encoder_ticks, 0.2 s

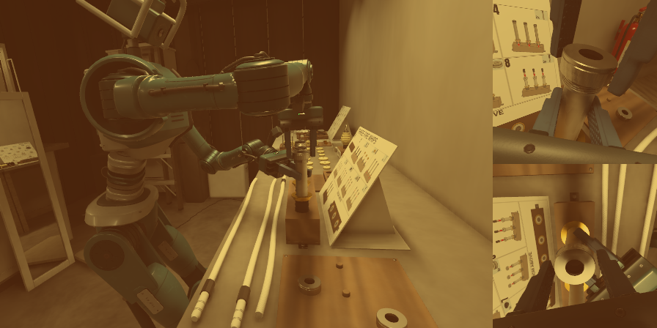R joints 89 36 -82 101 -89 97 161, 456 -132 233, 0 0 -100, -100 10 0, 54. L joints 29 14 -56 106 -156 32 9, 458 -136 174, 52 -82 -23, -85 -53 0, 31. Torso joints 416. Base. Camera 229 -871 388, 10 97 -23, 99 -12 -7
3065,2455,1112,3199,1032,3154,3879,54,2378,2207,1407,3251,271,2413,2152,31,416,0,0,2048

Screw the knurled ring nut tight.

3064,2454,1118,3198,1033,3159,3593,54,2377,2208,1407,3251,270,2411,2151,0,416,0,0,2048
